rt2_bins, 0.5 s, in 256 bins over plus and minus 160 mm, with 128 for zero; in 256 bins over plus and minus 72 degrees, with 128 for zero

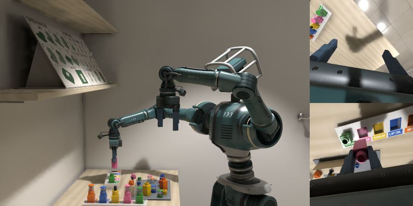R 444 -547 1008, -1 0 -100, -45 -89 1, 30. L 488 130 1289, 0 0 -100, 0 100 0, 110. Base. Camera 1217 1366 1485, -48 -88 -7, -88 48 0

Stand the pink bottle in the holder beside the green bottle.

0 133 119 85 128 128 130 196 128 128 128 128 128 128 0 128 128 128
